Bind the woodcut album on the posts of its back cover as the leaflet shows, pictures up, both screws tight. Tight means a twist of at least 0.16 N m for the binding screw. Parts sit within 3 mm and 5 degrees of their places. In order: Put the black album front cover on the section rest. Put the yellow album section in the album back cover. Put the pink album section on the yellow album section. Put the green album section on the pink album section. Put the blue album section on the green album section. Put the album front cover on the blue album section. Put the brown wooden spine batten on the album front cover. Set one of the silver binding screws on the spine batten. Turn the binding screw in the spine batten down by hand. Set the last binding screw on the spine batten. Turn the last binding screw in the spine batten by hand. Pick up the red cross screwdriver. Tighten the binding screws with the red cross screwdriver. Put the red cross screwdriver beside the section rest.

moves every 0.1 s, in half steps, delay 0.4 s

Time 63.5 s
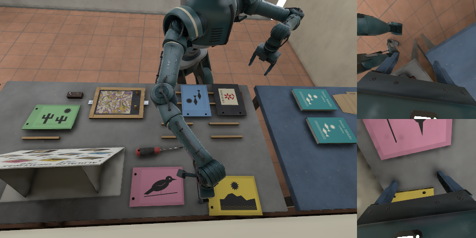C559 R532681281500600500493500600103e496624346 L620661432500600500570500429090e666620490

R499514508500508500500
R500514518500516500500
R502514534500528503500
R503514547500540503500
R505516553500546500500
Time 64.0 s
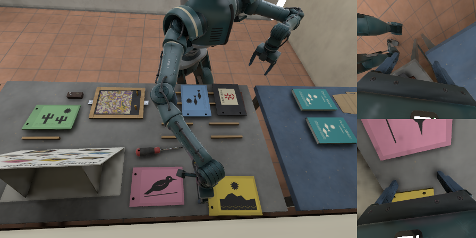C559 R532681281500600500495500600102e496624346 L620661432500600500570500429090e666620490

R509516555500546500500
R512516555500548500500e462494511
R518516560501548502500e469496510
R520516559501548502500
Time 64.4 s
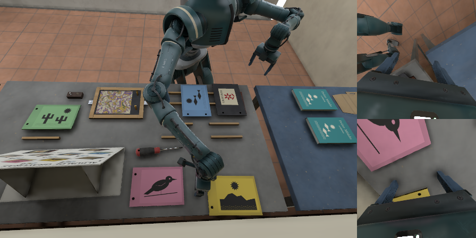C559 R532681288500600500518500598103e489625348 L620661432500600500570500429090e666620490

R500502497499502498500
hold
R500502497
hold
